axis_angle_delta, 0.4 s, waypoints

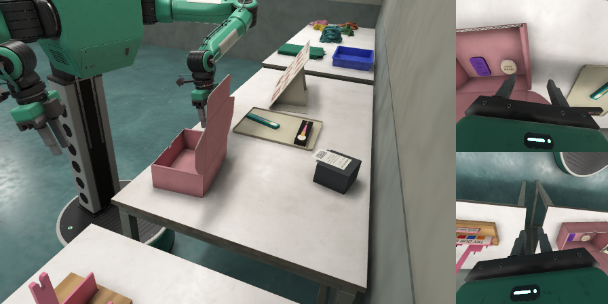R 448 -400 1022, 23 13 -96, -49 87 0, 26. L 524 96 930, 18 4 -98, -8 100 2, 68. Base. Camera 1131 -715 1422, -46 72 -52, 82 57 5

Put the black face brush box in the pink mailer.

right position: 0.0 -0.1 0.0
left position: -0.4 8.8 -0.2; rotation: 0.08 0.15 -0.99 17.7; gripper: 6.5
base: 0.0 0.0 0.0
